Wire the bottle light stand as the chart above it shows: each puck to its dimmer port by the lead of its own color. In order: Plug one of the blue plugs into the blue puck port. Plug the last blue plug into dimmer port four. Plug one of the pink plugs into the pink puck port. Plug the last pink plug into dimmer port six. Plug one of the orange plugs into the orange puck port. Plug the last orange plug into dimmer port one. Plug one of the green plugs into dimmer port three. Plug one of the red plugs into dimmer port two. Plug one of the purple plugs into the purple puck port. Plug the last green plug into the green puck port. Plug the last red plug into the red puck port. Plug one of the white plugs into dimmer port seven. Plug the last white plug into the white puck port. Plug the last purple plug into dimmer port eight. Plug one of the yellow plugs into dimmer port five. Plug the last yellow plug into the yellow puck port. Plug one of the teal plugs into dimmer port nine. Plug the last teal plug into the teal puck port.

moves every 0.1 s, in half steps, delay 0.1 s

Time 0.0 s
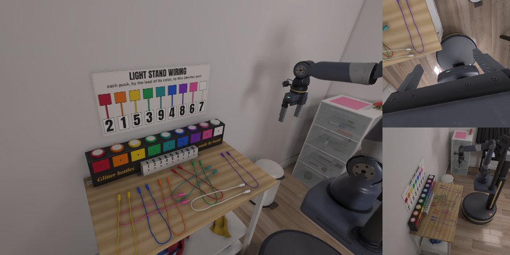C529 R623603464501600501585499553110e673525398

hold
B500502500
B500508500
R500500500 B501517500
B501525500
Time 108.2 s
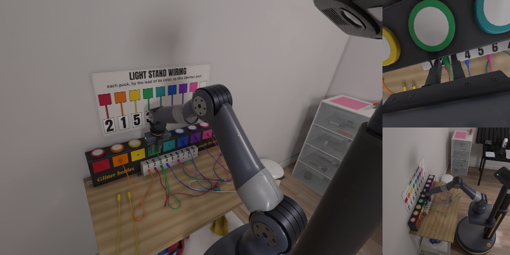C529 R463654455488598518584500554023e518556386

R519466489500504500507
R542468482500506500500
R569480474500514500500
R593502470500524500500
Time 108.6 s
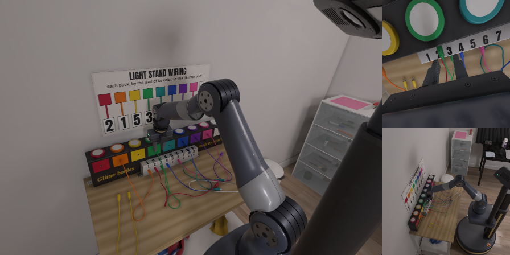C529 R470648452489598519586500551030e522551383

R604520466500534500500
R610528465500540500500
R610530465498542500500
R614532465498546498500
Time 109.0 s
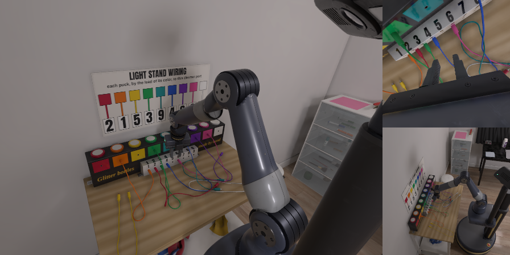C529 R492652444494598521596500527030e531542378

R612532465500548498500
R610532465500546498500
R612532465500544500500
R608530466500540500500
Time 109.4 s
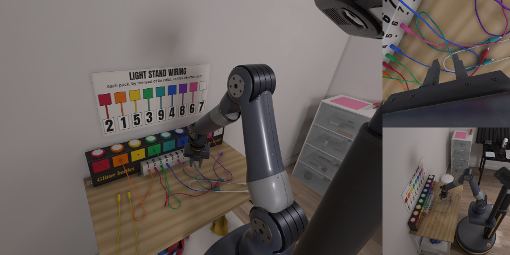C529 R517660436502598521600500491030e540538375

R600530467498534498500
R589532471498528498500
R567532478500518498500
R540530486
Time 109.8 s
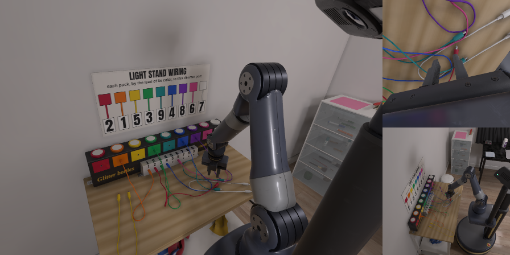C529 R537667429506598519595500468030e547537376

R519522493500502500500
hold
hold
hold
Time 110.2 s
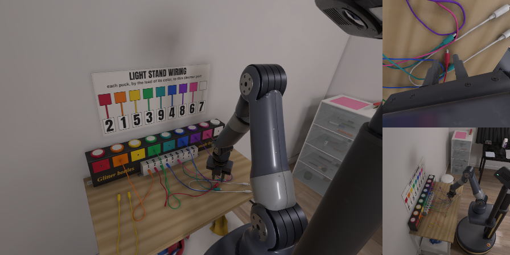C529 R541671428507598520594500466030e548538379

hold
hold
R500500502
hold
R500500500
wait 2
R500510498500508500495
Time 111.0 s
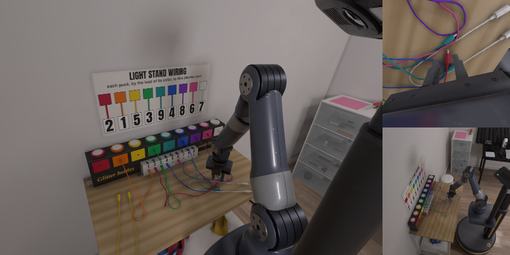C529 R541671428507598520594500466030e548538379

R500520498500516500500
R500530498500520500500
R502536498500520500500
R502534498500512500500
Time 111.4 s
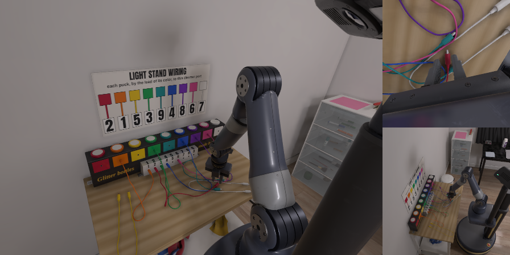C529 R541675428509598519590500457025e546541383

R502524498
R502512498
hold
hold
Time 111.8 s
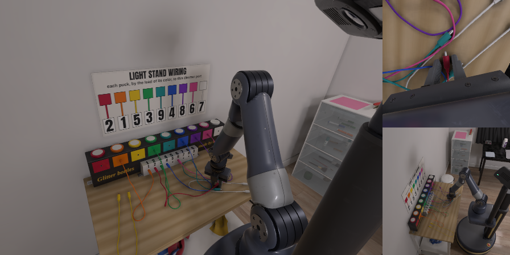C529 R541681427510598518588500452025e544544387

R500498500500500500475
hold
hold
hold
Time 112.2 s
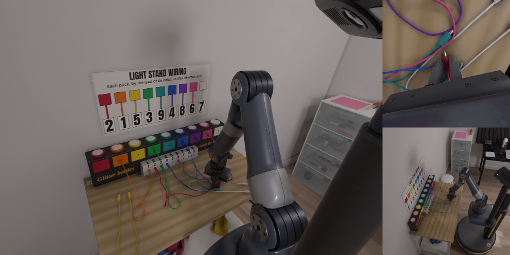C529 R541680428510598518588500452013e544544387

hold
hold
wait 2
R502484498
R501464494
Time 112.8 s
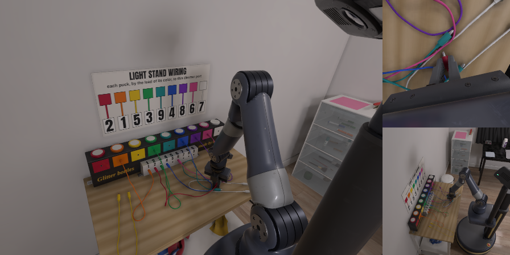C529 R541680428510598518588500452012e544544387

R491444491500496500500
R472432488502492500500
R437438485502486500500
R407452486500480500500
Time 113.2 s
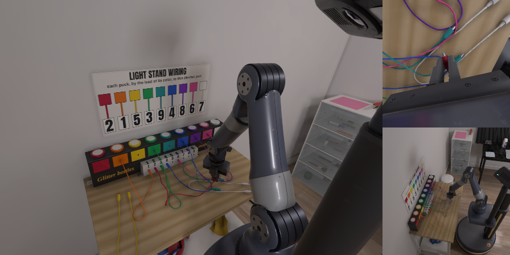C529 R536667426509598520590500456012e546537377

R389468488500476500500
R385476487500472500500
R381480487502470500500
R381482487502470500500
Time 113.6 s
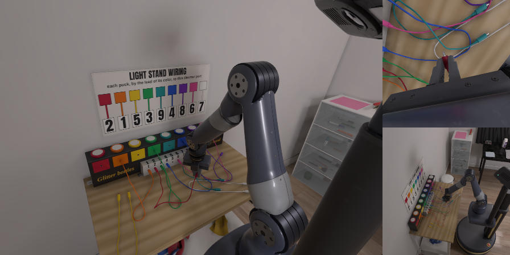C529 R512660423506597522597499474012e539535369

R383482487502470502500
R385482487502468502500
R385482487502466502500
R383482487500466502500
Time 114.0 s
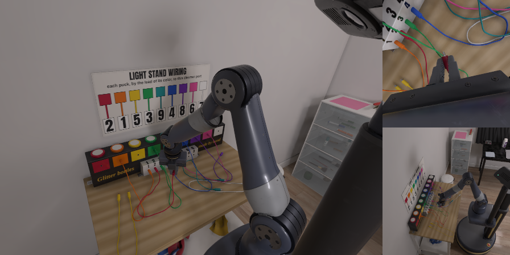C529 R486657421501597525600499498012e529538366

R381480487500466502500
R383480487502468502500
R383480487502468502500
R383480487502468502500
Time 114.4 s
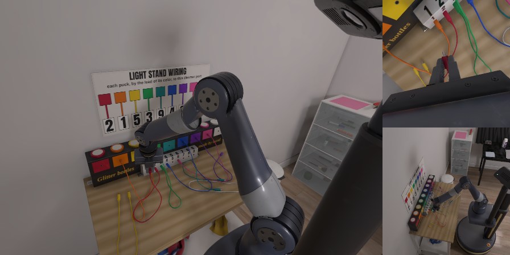C529 R459652418495597525597499522012e518542365

R383480487502470502500
R385480487502474502500
R381482487502474502500
R389490490500478502500
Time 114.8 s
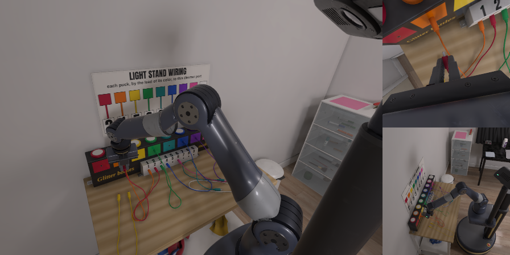C529 R432648415489596525590499543012e506551365

R405504498501486504500
R424520507500490502500
R454528515
R480528515
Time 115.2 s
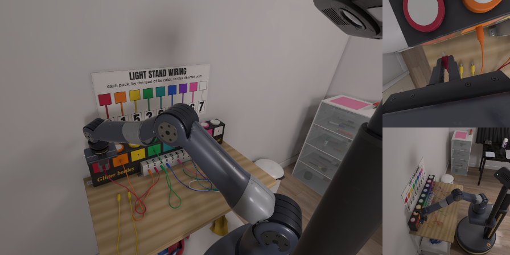C529 R413651416486596523585499553012e494565366

R495516509
hold
hold
hold
hold
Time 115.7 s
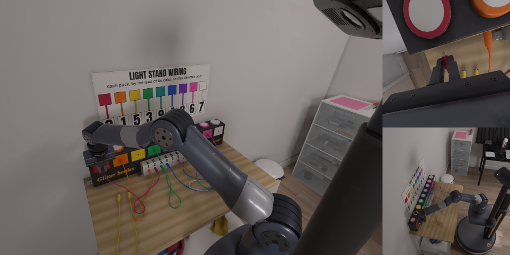C529 R411654418486596524585500553012e491570368

R504498499
R506496499
hold
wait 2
R499500504
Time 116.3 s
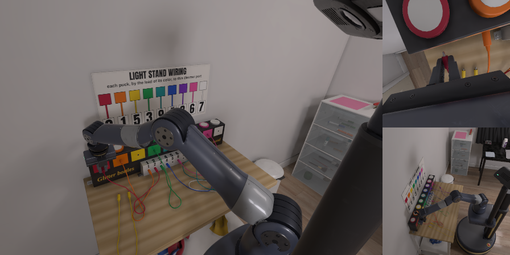C529 R411654418486596524585500553012e492569368

R495502509500498502500
R496502511
R496496511
R496496511
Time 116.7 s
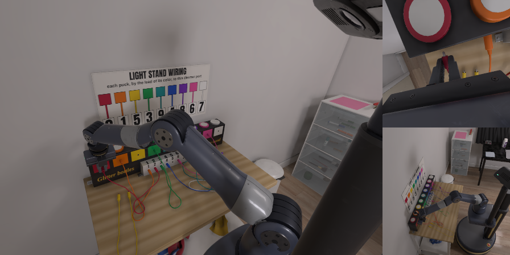C529 R410655419485596524585500553012e491571369

R496498511
R496498511
R494498513
R492498515
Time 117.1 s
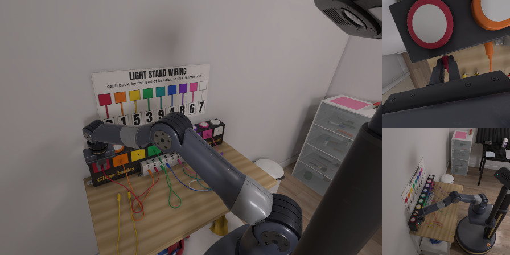C529 R409654421485596523585500553012e490573370

R490498516
R492500515
hold
R500498502
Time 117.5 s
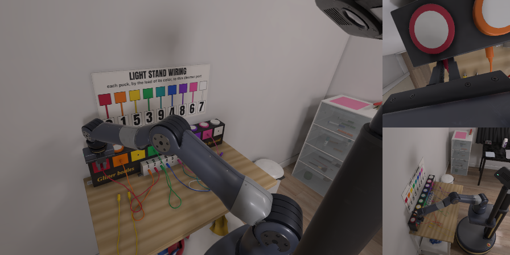C529 R408654422486596523585500553012e489576371

R504498497
R505498495
hold
hold
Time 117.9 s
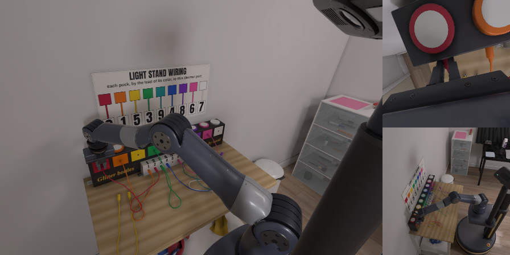C529 R408654422485596524585500553012e490574371

R506498497500500498511
hold
R504498497
hold
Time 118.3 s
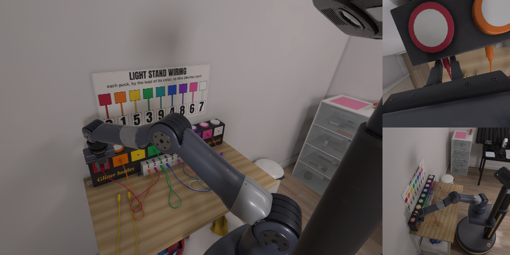C529 R409655422485596524584499554023e490574370

R502496500
R506480497
R513464494500502502507
R540458494500506502500
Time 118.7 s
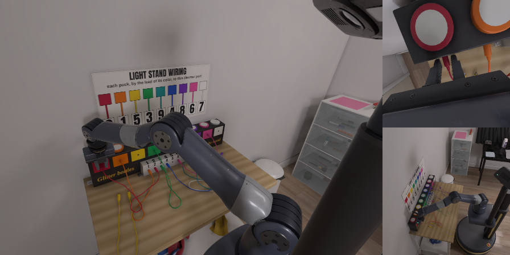C529 R409652421485596524585500553023e490573370

R571464500500512500500
R600478505500524500500
R621494510502532500500
R627504511502538500500
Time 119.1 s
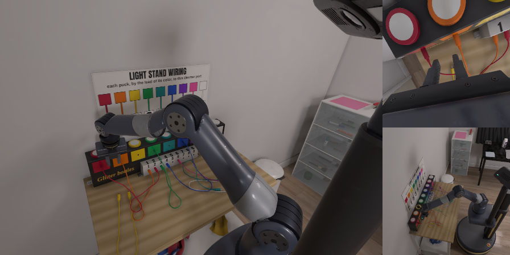C529 R426646422488596526591500542030e500559368

R629506513502542500500
R627508513502546500500
R631510513502550500500
R627508511504550499500
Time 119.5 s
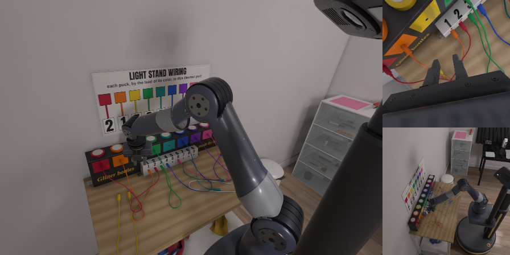C529 R454648424497595530600500510030e513546366

R629508511504552499500
R627508511504554497500
R631508511504556497500
R629510511502558498500
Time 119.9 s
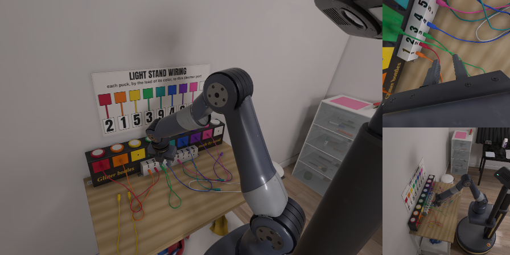C529 R483650427510594532595500469030e524540366

R627508509502556498500
R627508509503556495500
R631510509503558495500
R625508510501556496500
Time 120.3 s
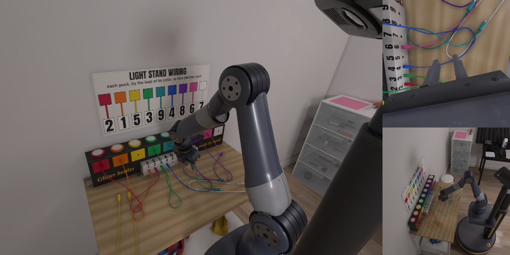C529 R511652428524593526573500432030e533536367

R624508508501554496500
R626510507501552496500
R624508508501550496500
R626508507501548496500
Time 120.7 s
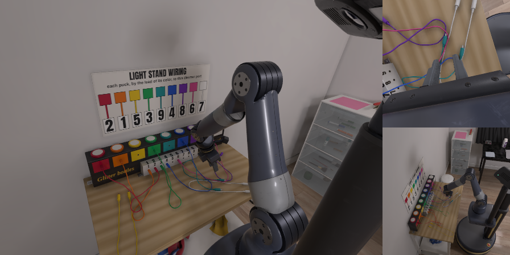C529 R538655430534593515540500408030e542535371

R627510509501546496500
R623514510501540496500
R617522509500536498500
R594538506500530498500
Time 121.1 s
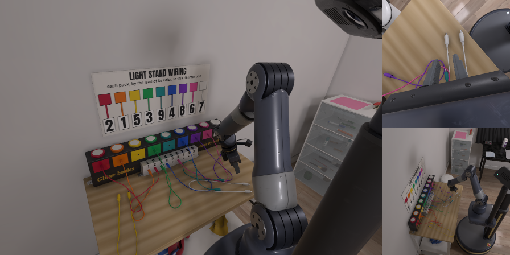C529 R566658431539592503507500400030e552536377

R565554504501524496500
R535554505502514498500
R510542502
R500524500
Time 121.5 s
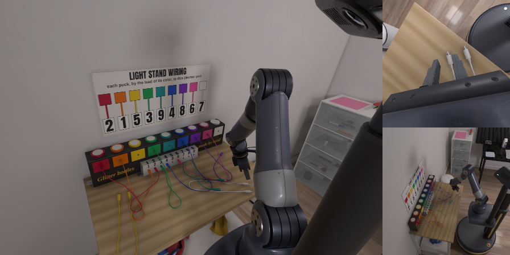C529 R578668432540592497492500400030e558542387

hold
R500500500500500500500
R500498500
R500500500
R498508498
R497518496500502500500
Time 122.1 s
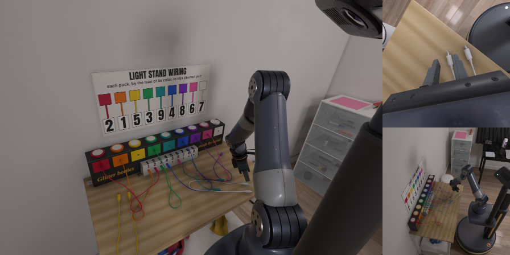C529 R578670432540591497492500400030e558544390

R497530494
R497536496
R500532498
R500524498
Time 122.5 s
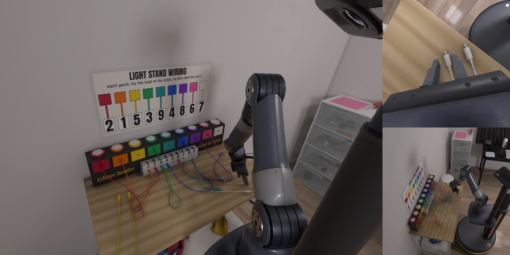C529 R577677431540591497492500400030e557548394

R500512498
hold
hold
R502498500500500500470
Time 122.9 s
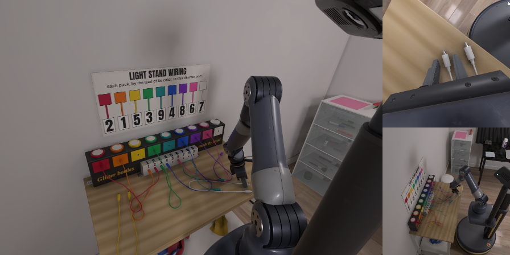C529 R577680431540591497492500400030e556550396

hold
hold
hold
hold
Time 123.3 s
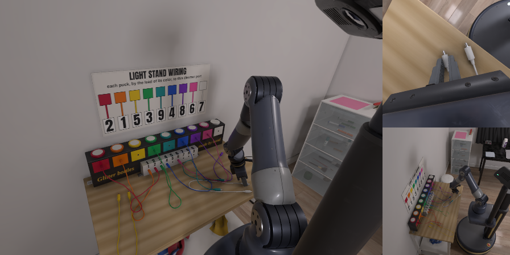C529 R577680431540591497492500400012e557550396

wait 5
R498500498
hold
hold
R500500500
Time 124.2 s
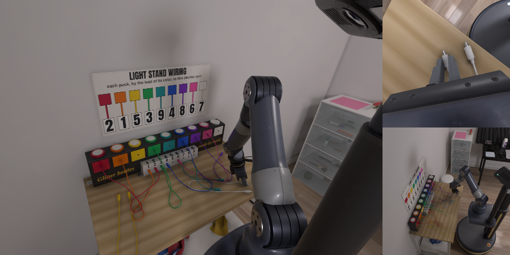C529 R577680431540591496492500400012e556550396

hold
R500498500
R502484498
R501464496
R489444496
R472430500500498500500
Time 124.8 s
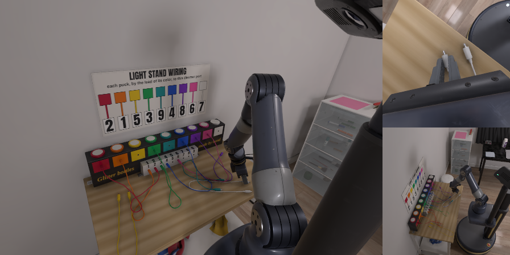C529 R577675430540591497492500400012e557547393

R442436515500482500500
R411446527500464500500
R394462534498442500500
R392474538500426500500
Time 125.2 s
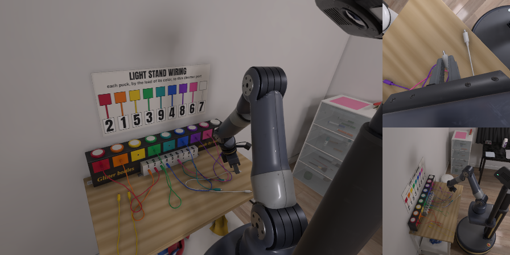C529 R562662435540591505511500401012e551540383

R394478538500420500500
R398478535500416502500
R402480533500414502500
R404480533500416502500
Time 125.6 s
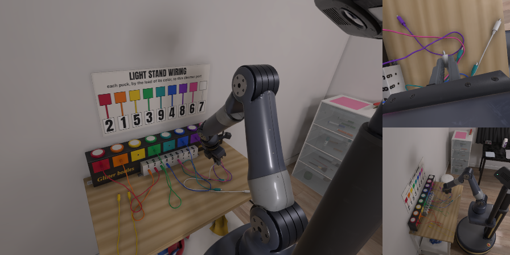C529 R539657443531591527567499426012e543539378

R402480533500416502500
R403482531500416502500
R403486529500416502500
R399494527500416502500
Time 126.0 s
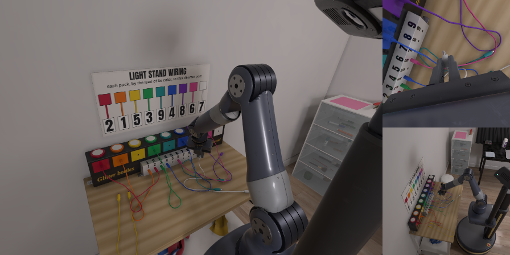C529 R517653450508591540598500481012e540538375

R415516525500426502500
R436540522500436500500
R468560519500446500500
R497572519500452502500
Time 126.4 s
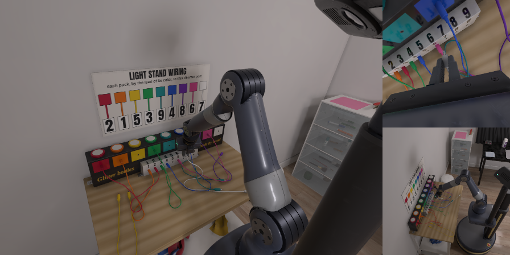C529 R500658456487592538594499534012e536542380

R520560525500466502500
R528542528500480500500
R518534524498490500500
R503532518
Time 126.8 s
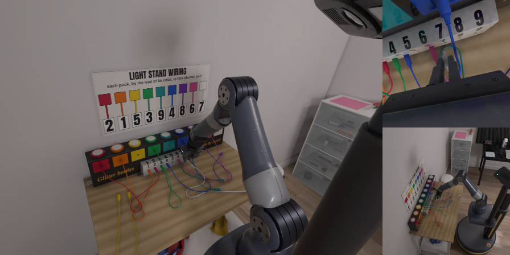C529 R503670461478592534584500554012e537550391

R499518508
R500504502502500500500
hold
R502500498
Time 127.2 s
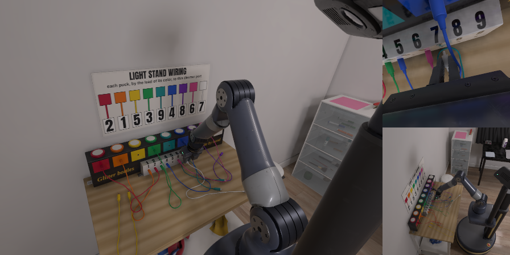C529 R503674463478592534584500554012e536553395

R502500500498500500500
R498500502493500495500
R497502507489502492500
R495500509491502495500
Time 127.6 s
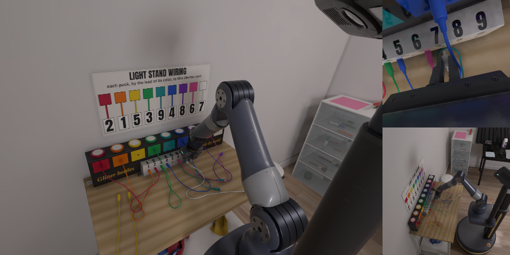C529 R503674464481593531584500554012e536554395

R496498511496500499500
R495498509
R495500509
R492498511
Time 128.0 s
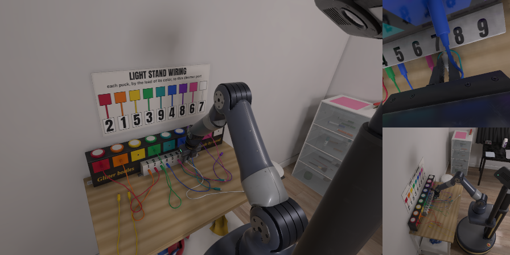C529 R502674465483595527584500554012e535556397

R490500516
R487500520
R485500524
R483498525
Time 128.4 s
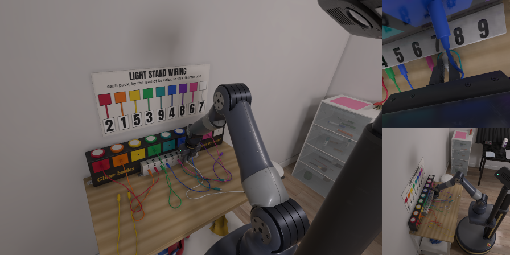C529 R502674466484595525584500554012e534557397

R485498522
R495500507
R503500495
R503500493
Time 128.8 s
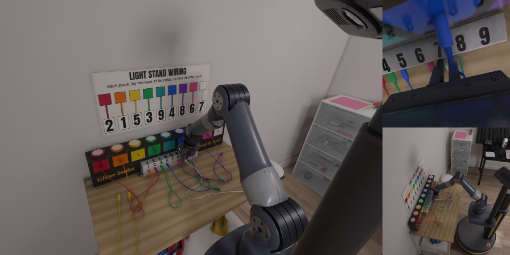C529 R500674468482595528584500554012e534557398

hold
hold
R503498495500500500511
hold
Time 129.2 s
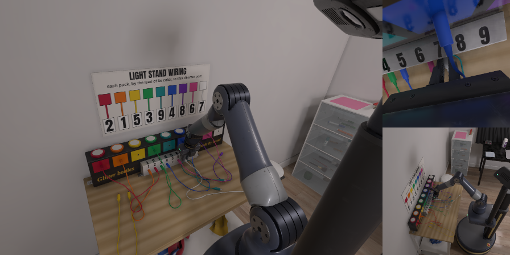C529 R500674468482594528584500554013e534557398

R502498498
hold
R502490498
R504472497
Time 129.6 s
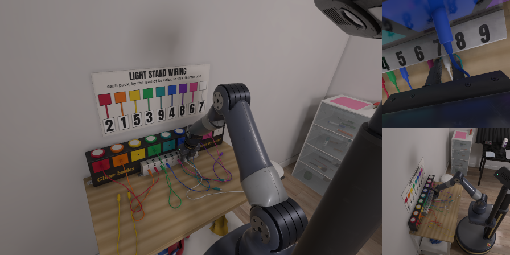C529 R501674467482594528584500554023e534557397

R503448495498506500507
R505424493498516500500
R510408488498528498500
R517402481498540498500
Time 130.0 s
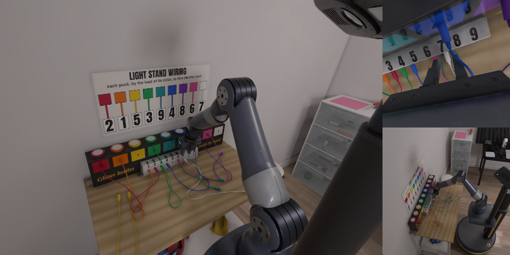C529 R501661466485594529589500546030e536551392

R526416470498548498500
R538450458498548498500
R557486449496552499500
R580510442496564499500
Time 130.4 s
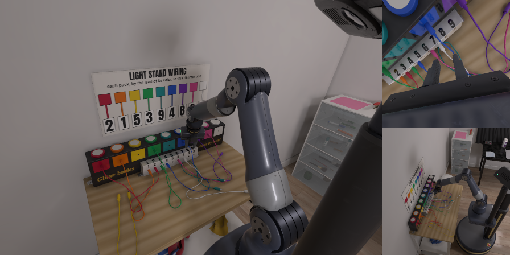C529 R508647459496595531599500512030e539541380

R598522439494576501500
R607528442494580501500
R611532443494584501500
R611532443496588503500
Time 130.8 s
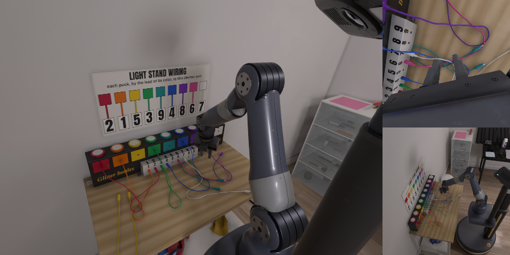C529 R530652445512596524590500456030e545537375

R607532444496584503500
R605532442496580503500
R607534442496576503500
R605532444496570503500
